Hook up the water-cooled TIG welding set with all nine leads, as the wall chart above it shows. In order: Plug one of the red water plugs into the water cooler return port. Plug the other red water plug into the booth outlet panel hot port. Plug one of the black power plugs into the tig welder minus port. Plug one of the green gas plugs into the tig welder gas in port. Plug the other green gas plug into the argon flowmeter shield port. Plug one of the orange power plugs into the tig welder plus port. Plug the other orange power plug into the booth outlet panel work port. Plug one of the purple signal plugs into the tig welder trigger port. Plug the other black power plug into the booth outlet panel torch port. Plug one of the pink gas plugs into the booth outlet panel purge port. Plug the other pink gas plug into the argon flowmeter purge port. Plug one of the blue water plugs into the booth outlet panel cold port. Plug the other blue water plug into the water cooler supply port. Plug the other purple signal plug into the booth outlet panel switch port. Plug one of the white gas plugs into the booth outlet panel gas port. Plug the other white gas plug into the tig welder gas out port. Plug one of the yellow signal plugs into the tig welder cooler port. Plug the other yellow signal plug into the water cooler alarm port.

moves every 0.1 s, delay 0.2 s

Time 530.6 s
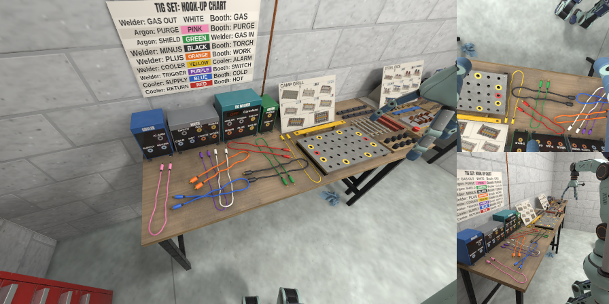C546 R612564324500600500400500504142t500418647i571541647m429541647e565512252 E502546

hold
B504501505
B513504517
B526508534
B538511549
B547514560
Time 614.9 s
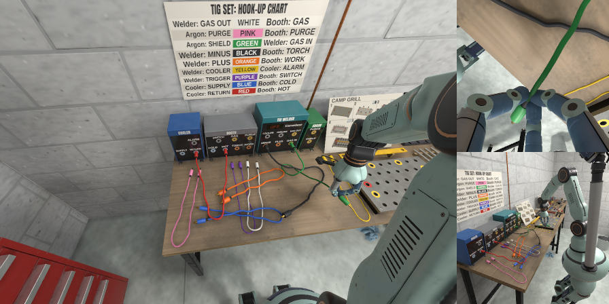C546 R605630326509599487585500553001t500487647i504503647m494505642e566517273 E492546

R510468499500468499500t500526483i469481471m521486482
R509470499500467499500
R509470500500467499500
R510468500501466499500m521487483
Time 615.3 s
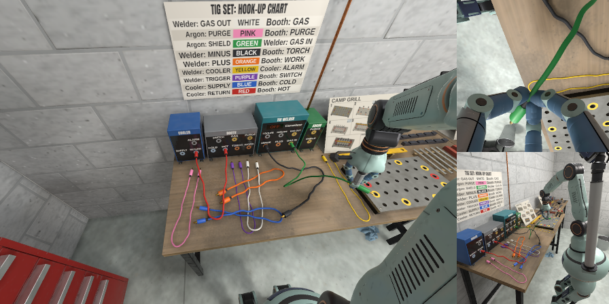C546 R610613325516599494546498589000t500487647i503503646m494504642e561513263 E492546

R510468501501467499500
R511468501500467499500
R511470502500467499500
R510473503501467499500
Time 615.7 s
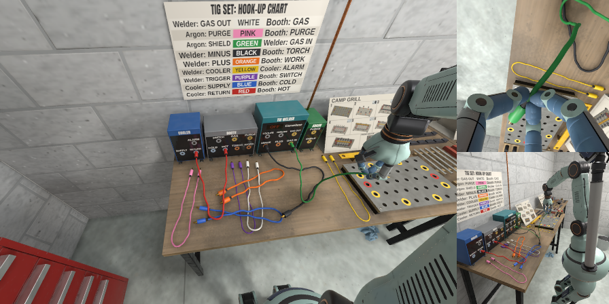C546 R614601326518598503503497600000t500487647i503503646m494504642e558511256 E492546

R509475504501467499500
R509478505500467499500
R509481506500466499500
R510483510501466499500
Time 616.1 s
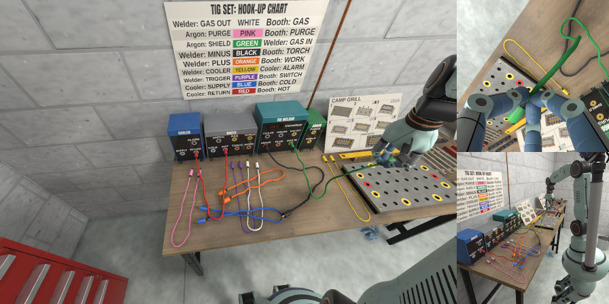C546 R618590327515598512455496589000t500487647i503503646m494504642e557510253 E492546

R511485513501467499500
R511491517501467498500
R510499519501467498500
R508506521501467498500t500522486i475484477m518489487
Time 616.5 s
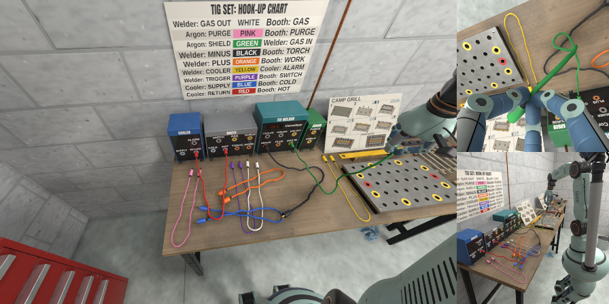C546 R622584333509598519418497557000t500487647i502503646m494504642e560511256 E492546

R507511523501467498500t500517491i481488485m511493493
R505517526501469499500t500519489i478486482m514492491
R503523529501473499500t500522487i476484479m517490488
R501531532501483499500t500524485i473483475m520488485
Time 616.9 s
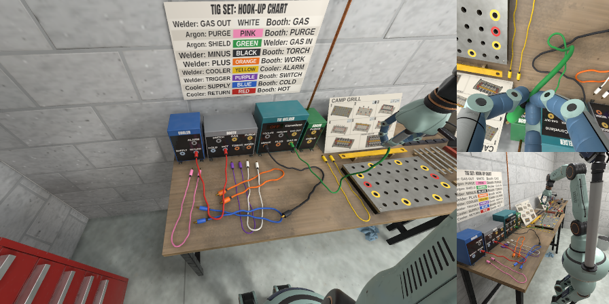C546 R625588343501598522401499512001t500487647i502503646m493504642e568514265 E492546

R499536534t500527483i471482472m522487482
R497541535
R496542534
R495543533
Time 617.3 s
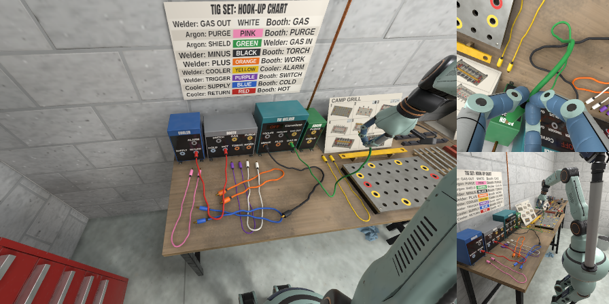C546 R625603358498597522400499497000t500487647i502503646m493504642e575521277 E492546

R494544532
R494544531
R494544530
R494545528
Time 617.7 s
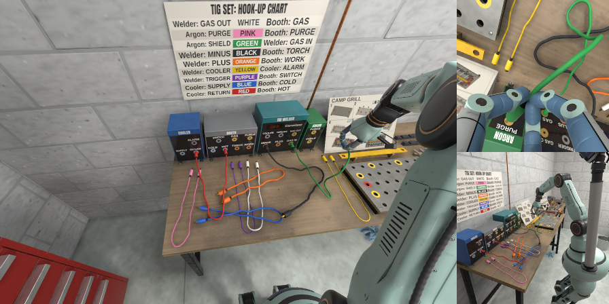C546 R622622372498597522400499497000t500487647i502503646m493504642e580530290 E492546

R493546527
R493545527
R492544529
R494536528
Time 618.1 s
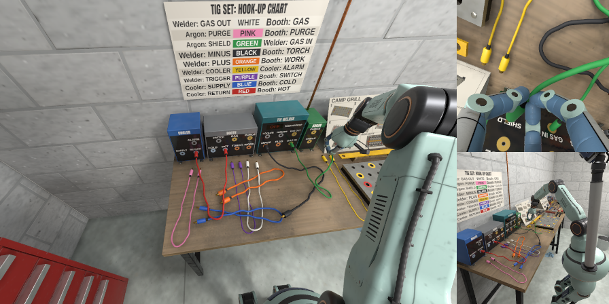C546 R620642384498597522400499497000t500487647i502503646m493504642e583543302 E492546

R495526526
R496515520
R497507514t500525484i472482474m521488484
R499502507t500523486i475484477m519489487
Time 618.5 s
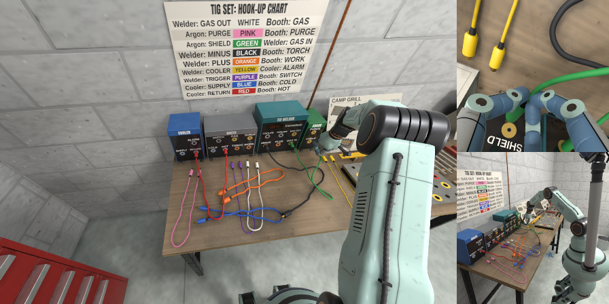C546 R617654395498597522400499497000t500487647i502503646m493504642e584555311 E492546

R500501503t500517491i481487485m512493493
R500500501501500500500t500513494i486490490m507496497
Rt500513493
hold
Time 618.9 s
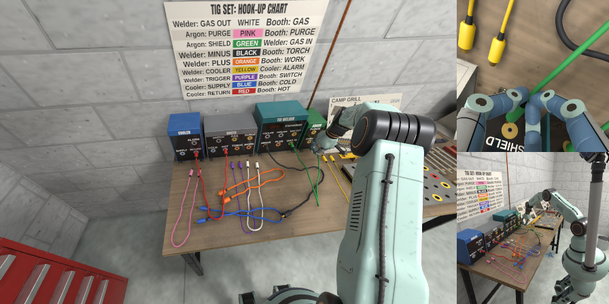C546 R617654397499597523400499497001t500486647i502503646m493504642e584557312 E492546

Rt500514493m508495496
hold
hold
R500499501499496500500
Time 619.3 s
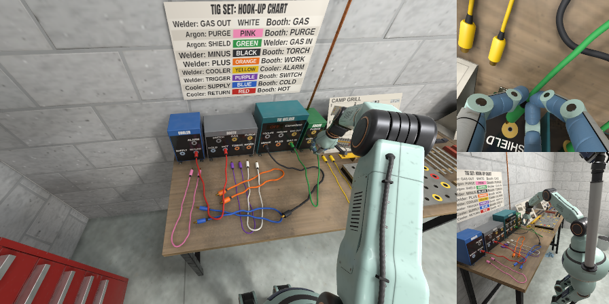C546 R617654397499597523400499497001t500486647i502503646m493504643e584557312 E492546

R500498502497491499500
R500498503496490499500
R500499503497491500500
R500499503498494500500
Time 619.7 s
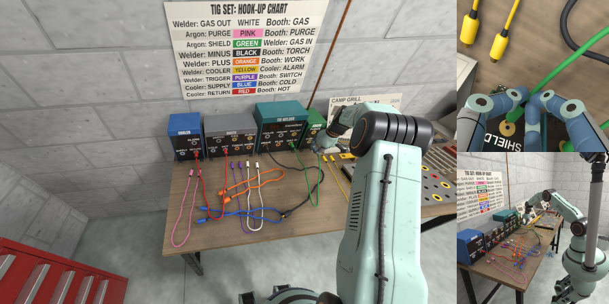C546 R617654398497598520401500487001t500486647i502503646m493504643e585559313 E492546

R500499502
R499499504
R499499506
R499500506
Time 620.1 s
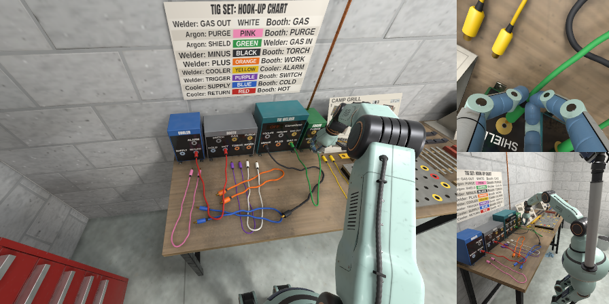C546 R617653399496598518402500482001t500486647i502503646m493504643e585562314 E492546

R498501506
R498501507
R499500506
R500499504
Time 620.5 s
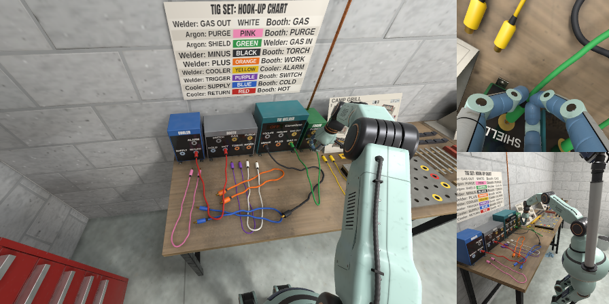C546 R616654402496598517402500482001t500486647i502503646m493504643e585565316 E492546

Rt500517491i482488486m511494493
Rt500519489i479487483m514492491
Rt500522487i477485479m517490488
Rt500525484i473483474m521488484
R499500505t500527482i470481471m523487481
R499500508
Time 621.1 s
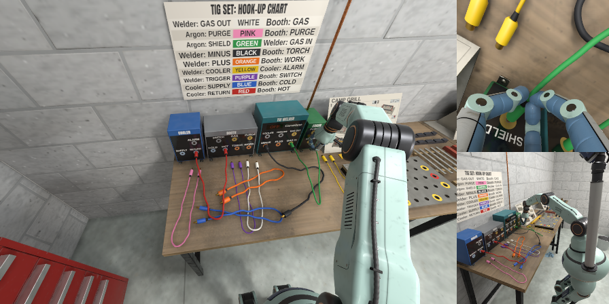C546 R616653402496598517402500482001t500486647i502503646m493504642e585566316 E492546

R499501510m523487482
R499500510t500527483
R498499511
R497499513
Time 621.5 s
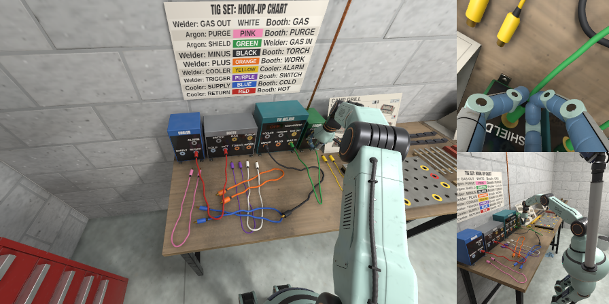C546 R616654405496599517402499482000t500487647i502503646m494504642e585569318 E492546

hold
hold
R499499504
R499499501
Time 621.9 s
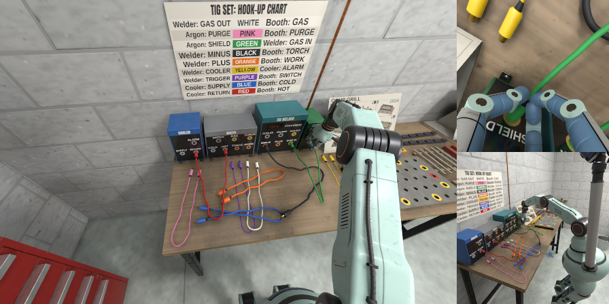C546 R616654406496599516402499482000t500487647i502503646m494504642e585572319 E492546

R500499499
R500499497
hold
hold
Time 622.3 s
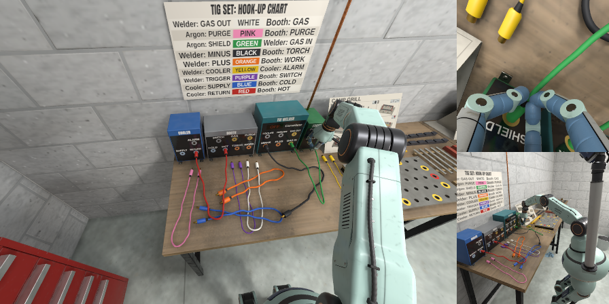C546 R616654405496598517402500482000t500487647i502503646m494504642e585568317 E492546

R500499499
hold
Ri471482472
Rt500519489i481487482m515492490
R500499500t500503496i501499495m499500500
R500499499t500491499i516508500m488507504
R500499498t500489500i519509501m485508505
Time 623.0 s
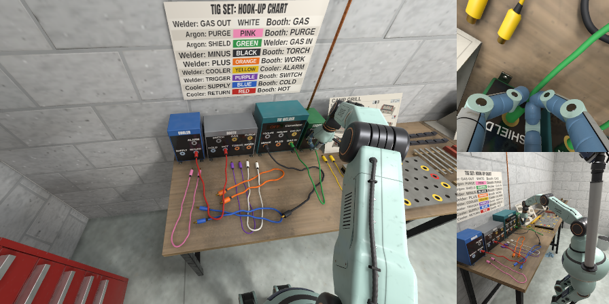C546 R616654405496598518402500482001t500486647i503503646m493504642e585568317 E492546

R501497495t500490501i520509502m486509505
R501496493t500495501i510505501m493504502
R501491493t500499500i503501500m499501500
R500487492t500501500
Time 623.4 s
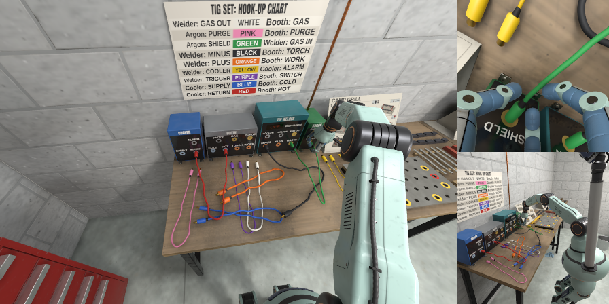C546 R616652402496598518402500482034t500475647i522513646m479512647e585565316 E492546

R494482486i498499501
R485480481500499500500
R471485479499494500500i499500500
R460493479498489499500
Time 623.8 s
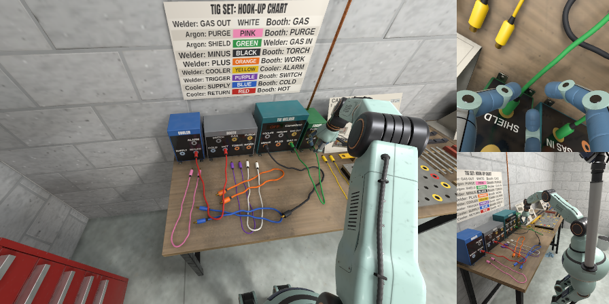C546 R613646397496598518402500482031t500476647i521512647m480512646e582555311 E492546

R455498480497488499500
R452499481497489499500
R451500481498489499500
R451500480498489499500
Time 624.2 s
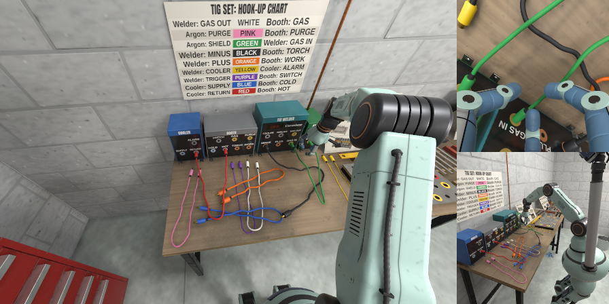C546 R595644388495599515406501466031t500476647i520512646m480512646e573543306 E492546

R451500480498490500500
R452500480498490500500
R453500480497489500500
R452500481497489500500
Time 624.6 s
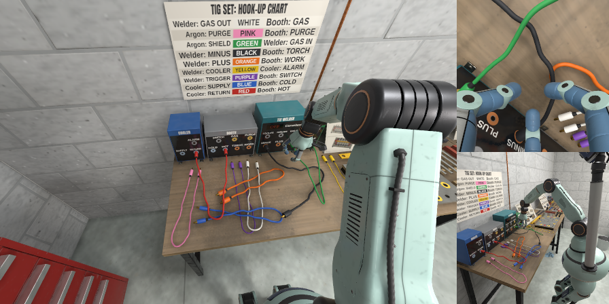C546 R574644380495599512412501452031t500476647i520512646m480512646e563535301 E492546

R452500481498490500500
R452500481498490500500
R452499480497489500500
R453500480497489500500
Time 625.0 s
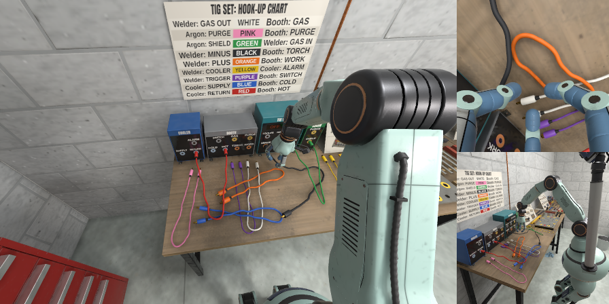C546 R553644371494599508421500438031t500476647i520512646m480512646e554531296 E492546

R452500481498490500500
R452500481498490500500
R452500480497490500500
R451500480497489500500
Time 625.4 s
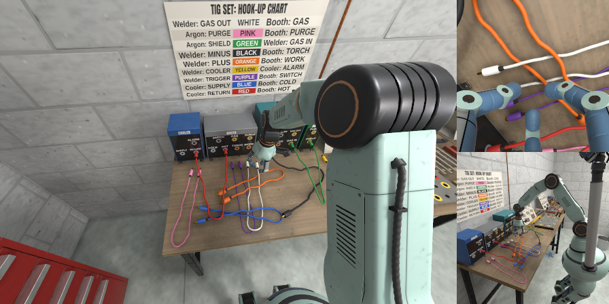C546 R529644361494600503433499426031t500476647i520512646m480512646e546528293 E492546

R452500480497489501500
R453500481497490501500
R460500484498492500500
R468501487498493500500
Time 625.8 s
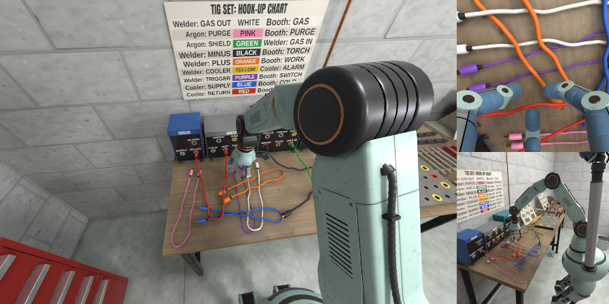C546 R511644354494600499444496417031t500476647i520512646m480512646e537528291 E492546

R479500491499495501500
R487500495499497501500
R494500498
hold
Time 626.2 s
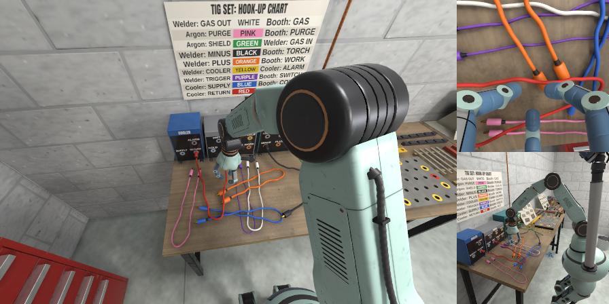C546 R501644350494600497451494413031t500476647i520512646m480512646e533529290 E492546

hold
hold
R507507506500501500500
R512518511500502500500
R510534509
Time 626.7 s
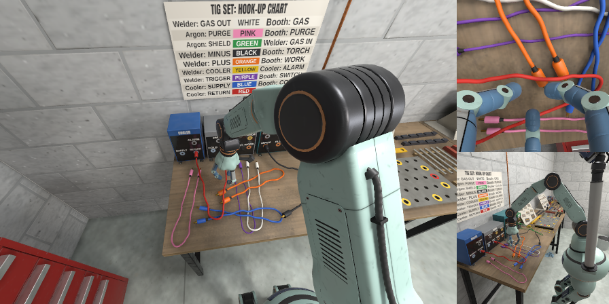C546 R501645350494600496451494413031t500476647i520512646m480512646e533530291 E492546

R504544503
R500541500
R500528499
R501517499
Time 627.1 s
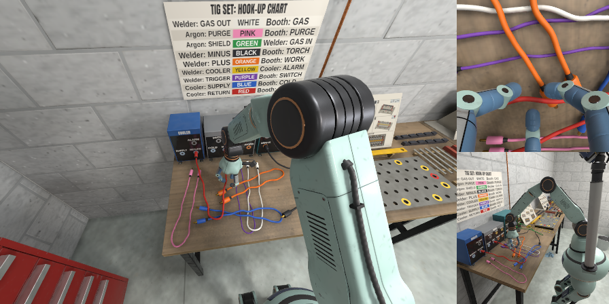C546 R504660353494600496450493414031t500476647i520512646m480512646e531537299 E492546

R500511499m500502501
R496507496m500504502
R491502494
R490500494m500501500
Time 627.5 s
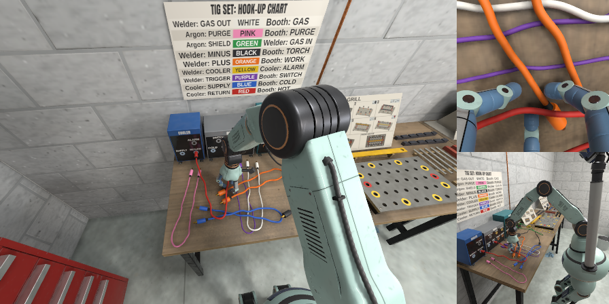C546 R504667352494600496449494414030t500476647i520512646m480511646e530540301 E492546

R492499495m500499500
R496500497
hold
hold
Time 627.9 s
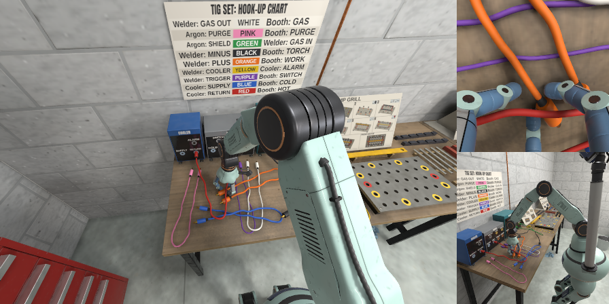C546 R500667350494600497449494414031t500476647i520512646m480512647e528540300 E492546

hold
R501499500500501501500t500505500i496498500m505497500
R502498500499501503500
R502498499497500505500t500505500i496498500m505497500
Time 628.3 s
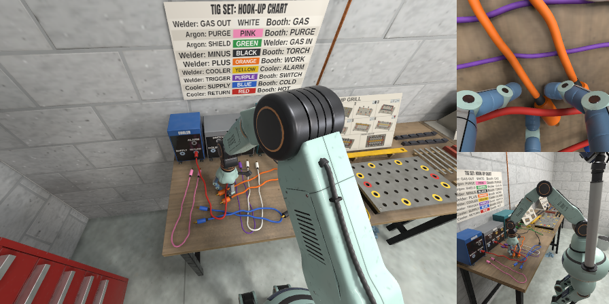C546 R500667350493600496449493414027t500478647i519511646m481510647e529540300 E492546

R502499499497500505500t500505500i496498500m506497499
R502500500497500505500t500505500i496497500m506497499
R501500500498500504500t500505500i500499500m501500499
R501500500t500505500
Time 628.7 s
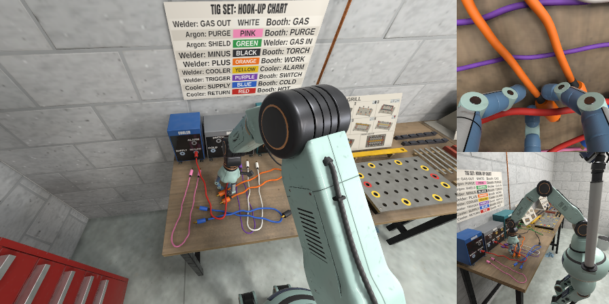C546 R501666350486599493450487415019t500484647i517510647m485508647e531540301 E492546

Rt500505500i500501499
Rt500505500
Rt500505500
Rt500505500
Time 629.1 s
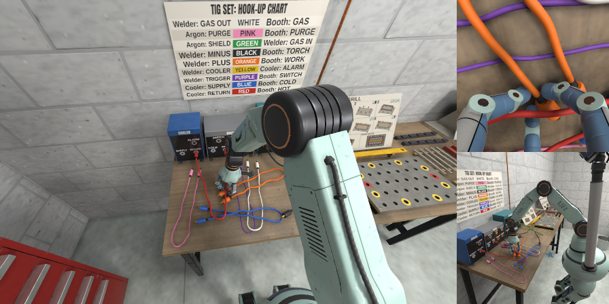C546 R501666350485598492450485415016t500490647i517510647m484508647e532540302 E492546

Rt500505500
Rt500506500
Rt500506499i500499500
Rt500506497i494496498m506497498
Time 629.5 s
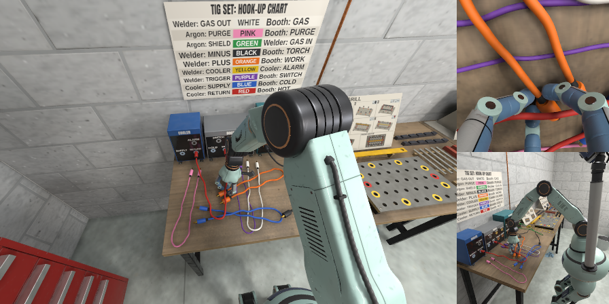C546 R501666350485599492450485415013t500495647i517511647m485508646e532540302 E492546

Rt500512492i485490492m515492492
Rt500513492i483489491m516491492
R503499502t500514491i482488489m515492491
R508499504t500516489i479486487m515492490
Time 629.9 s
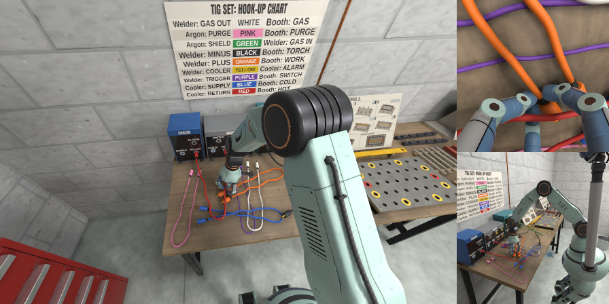C546 R501666350485598492450485415005t500497646i516511646m491505644e532540302 E492546

R516498509t500518488i477484485m517491488
R524496513t500518488i476484485m518490488
R522492512m518490488
R512487507t500519487i475483484m519490487
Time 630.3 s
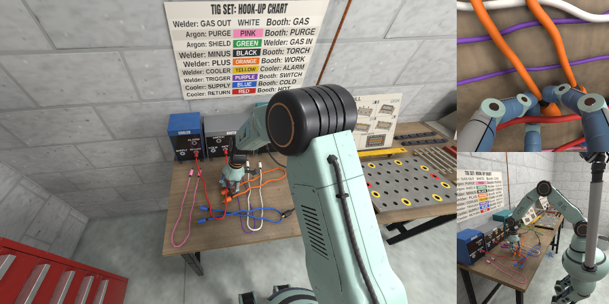C546 R509665354485598492450485415003t500498646i515511646m492504643e535540303 E492546

R504486503t500522485i473481481m521488484
R501488501t500524482i470480477m524487480
R501493500
R500497500
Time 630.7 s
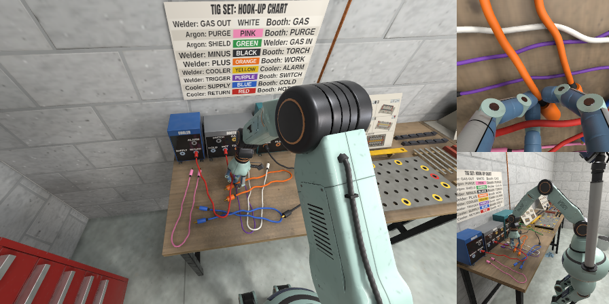C546 R511660355485598492450485415003t500498646i514511646m493504643e537537301 E492546

Rm523487481
hold
hold
R505491501500503500500
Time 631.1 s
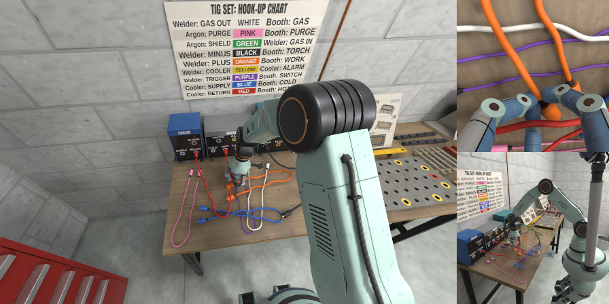C546 R510659355485599492450485415002t500498646i514511646m493504643e537537301 E492546

R511478503500507500500
R517465504500510500500
R523456504500513500500
R528452503500515500500
